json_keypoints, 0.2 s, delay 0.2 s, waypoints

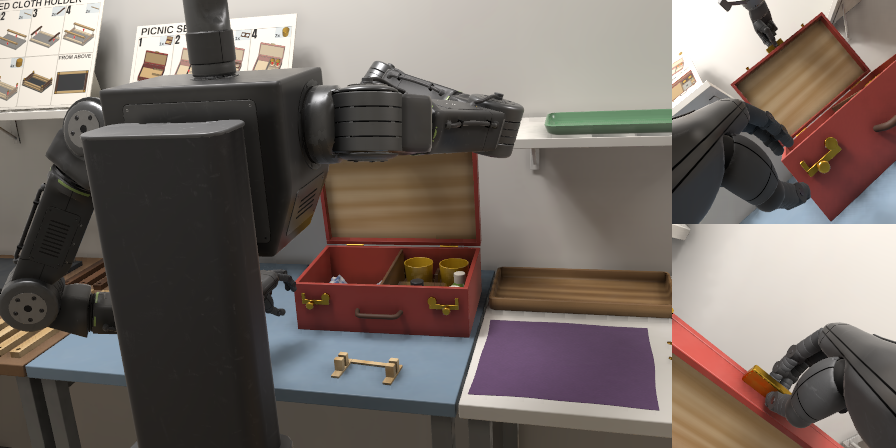R 667 -95 1163, 34 0 -94, 94 2 34, 3, tips 13 29 103, 20 44 105, 7 44 104, -8 35 47, -18 35 43. L 350 64 906, 72 -20 -67, -65 18 -74, 37, tips 13 -15 104, 20 -64 105, 5 -64 105, -8 -34 55, -18 -33 50. Base. Camera -895 -493 1468, 90 32 -29, 31 -95 -8
{"right": {"points": [626.1, -95.3, 1276.1, 655.7, -95.1, 1159.2, 677.3, -94.6, 1167.0], "thumb": [12.9, 28.6, 103.0], "index": [20.3, 44.2, 104.5], "middle": [6.8, 44.2, 104.3], "ring": [-8.2, 35.2, 47.1], "little": [-18.3, 34.6, 42.8]}, "left": {"points": [264.4, 87.8, 986.7, 332.0, 69.4, 885.2, 368.7, 59.3, 927.5], "thumb": [12.6, -14.7, 104.5], "index": [19.7, -64.2, 105.2], "middle": [5.4, -64.2, 105.3], "ring": [-8.1, -34.1, 55.0], "little": [-17.8, -33.0, 49.8]}, "base": [0.0, 0.0, 0.000]}

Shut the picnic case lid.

{"right": {"points": [554.8, -97.2, 1258.8, 603.1, -96.3, 1148.5, 620.7, -95.9, 1158.0], "thumb": [15.2, 45.1, 96.2], "index": [18.0, 35.7, 101.0], "middle": [4.6, 34.7, 99.3], "ring": [-8.3, 35.0, 47.2], "little": [-18.0, 34.7, 42.7]}, "left": {"points": [264.5, 87.9, 986.6, 332.1, 69.6, 885.0, 369.0, 59.5, 927.4], "thumb": [12.7, -14.5, 104.5], "ring": [-8.1, -34.2, 55.1], "little": [-17.3, -33.3, 49.3]}, "base": [0.1, 0.2, 0.000]}
